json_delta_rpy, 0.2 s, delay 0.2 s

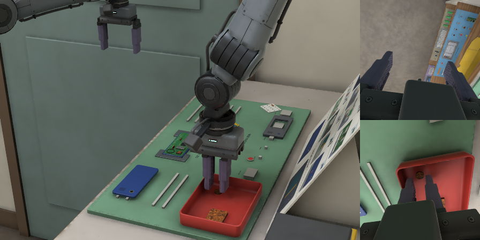R -16 -440 41, 0 0 -100, -1 -100 0, 21. L 463 17 126, 0 0 -100, 0 -100 0, 94. Base. Camera -965 -754 661, 83 34 -43, 37 -93 -2

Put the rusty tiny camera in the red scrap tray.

{"right": {"position": {"x": 26.5, "y": 27.5, "z": 2.2}}}
